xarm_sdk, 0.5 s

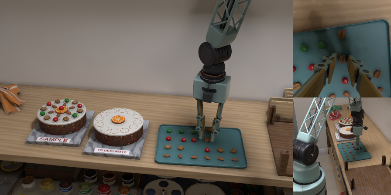R 487 441 39, 0 0 -100, -25 -97 0, 32. Camera -780 504 883, 87 12 -48, 13 -99 0
arm.set_servo_cartesian([487.1, 441.4, 39.0, -179.9, 0.1, -14.7])
arm.set_gripper_position(155)

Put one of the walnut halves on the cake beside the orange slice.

arm.set_servo_cartesian([487.1, 441.2, 29.1, -179.7, -0.1, -14.7])
